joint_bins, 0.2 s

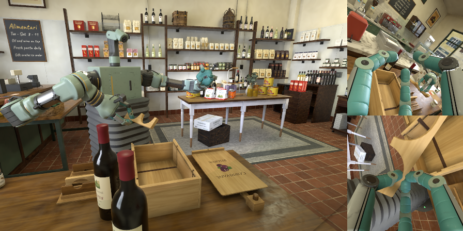R joints 63 57 -47 104 -93 92 -73, 480 -189 1063, 5 76 -65, -1 -65 -76, 4, tips 0 -13 146, 7 5 145, -6 5 145. L joints 65 60 -55 108 -36 15 -88, 587 170 1235, 57 -80 18, -40 -8 91, 31, tips 0 24 147, 20 -11 147, -20 -11 147. Torso joints 370. Base. Camera 1124 -564 1282, -69 67 -27, 70 72 0

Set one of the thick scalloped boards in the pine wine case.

128 128 128 128 128 128 128 0 128 128 128 128 128 128 128 128 128 151 99 110 113 88 168 164 56 128 128 128 128 128 128 128 128 128 128 128 128 128
